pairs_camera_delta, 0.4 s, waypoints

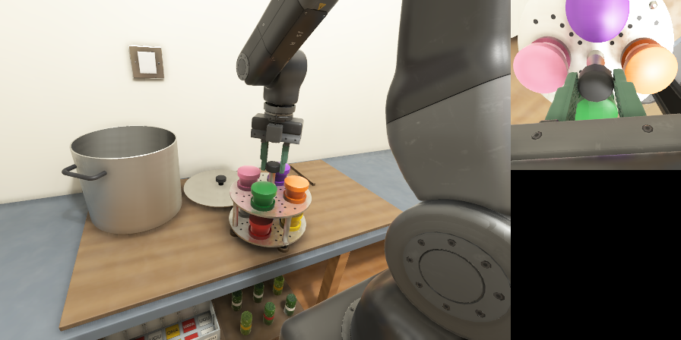R 44 -9 593, -6 89 45, 96 17 -20, 35. Base. Camera 451, 7 -89 -45

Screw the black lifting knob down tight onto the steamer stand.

position x=+0 y=-1 z=+0 rotation rx=-0.9 ry=+10.3 rz=+5.6 grip=-14 | base forward=+0 left=+0 turn_left=+0.0
